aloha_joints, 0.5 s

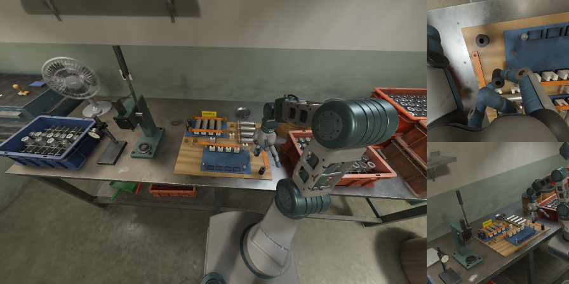R joints 35 -47 4 126 0 50 -27, 486 -37 930, 1 0 -100, 79 62 1, 84, tips 0 -126 135, 21 0 160, 0 -24 99, -21 0 160. Torso joints 577. Base. Head 4 50. Camera 16 169 1544, 64 5 -77, 8 -100 0
[0.615, -0.814, 0.064, 2.204, -0.003, 0.868, -0.465, 0.52, 0.000, -0.126, 0.135, 0.021, 0.000, 0.160, 0.000, -0.024, 0.099, -0.021, 0.000, 0.160, 0.577, 0.000, 0.000, 0.000, 0.078, 0.880]

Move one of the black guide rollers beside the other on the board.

[0.643, -0.810, 0.149, 2.285, 0.001, 0.707, -0.500, 0.52, 0.000, -0.127, 0.135, 0.007, 0.000, 0.155, 0.000, -0.023, 0.099, -0.008, 0.000, 0.154, 0.577, 0.000, 0.000, 0.000, 0.078, 0.880]
